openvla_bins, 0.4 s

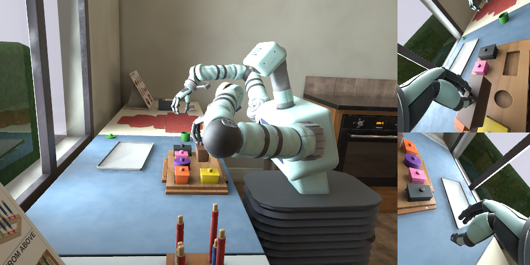R -81 -98 1396, -5 97 25, -82 10 -56, 32, tips 13 17 105, 20 61 106, 6 62 105. L 12 31 1049, -4 95 29, 87 18 -47, 10, tips 13 -27 104, 20 -49 105, 6 -51 105. Base. Camera 1247, 5 -96 -26

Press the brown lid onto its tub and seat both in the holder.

128 128 128 128 128 128 101 128 128 128 128 128 128 128 128 128 129 131 130 128 128 128 0 128 128 128 128 128 128 128 128 128 128 128 128
